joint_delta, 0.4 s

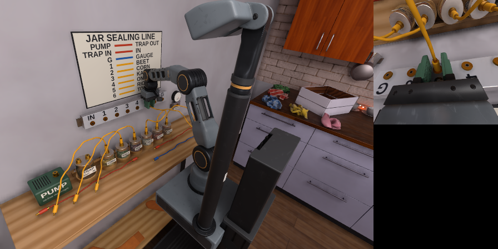R joints 11 26 83 1 65 -12, 570 -98 248, 10 0 -99, 0 100 0, 24. Torso joints 541. Base. Camera -214 551 757, 51 -68 -53, -76 -65 10

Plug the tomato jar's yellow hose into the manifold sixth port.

R503484507501502497505 B500500500
